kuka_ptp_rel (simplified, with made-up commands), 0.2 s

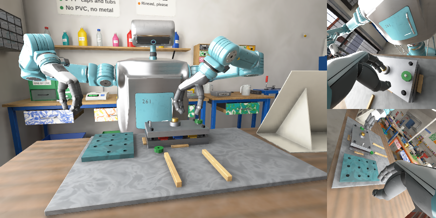R joints 141 85 -112 120 111 -68 -14, 429 -315 1035, 0 0 -100, 65 76 0, 34, tips 15 22 124, 23 71 125, 6 71 125. L joints 110 33 -89 91 132 -81 -68, 449 83 1009, 0 0 -100, 58 81 0, 39, tips 15 -20 124, 24 -74 126, 7 -74 125. Torso joints 232. Base. Camera 1033 -118 1136, -96 18 -19, 18 98 0

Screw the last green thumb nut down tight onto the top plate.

L: PTP_REL {A1 -0.59, A2 -7.14, A3 -0.56, A4 -6.60, A5 -3.11, A6 5.77, A7 7.86}
L: GRIP(39.1)
